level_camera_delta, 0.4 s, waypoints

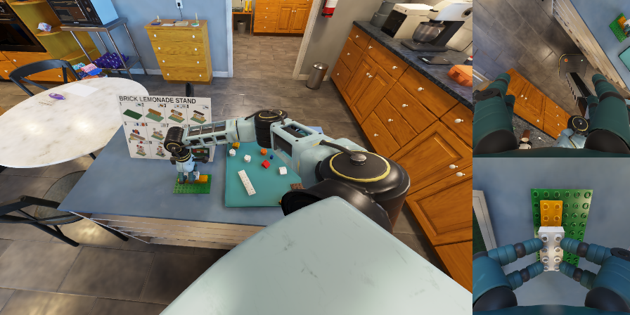R -195 595 358, 0 100 0, 2 0 -100, 20, tips 19 -18 109, 19 18 109, -19 18 109, -19 -18 109. L -464 81 -82, 0 100 0, 75 0 66, 112, tips 19 66 131, 19 -66 131, -19 -66 131, -19 66 131. Base. Head -41 52. Camera 646, 0 79 61, 100 0 0

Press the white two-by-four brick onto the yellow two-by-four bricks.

R501503501500501500485t500506496i500491495m500491494r500509494 L500500500 B500500500 E501500
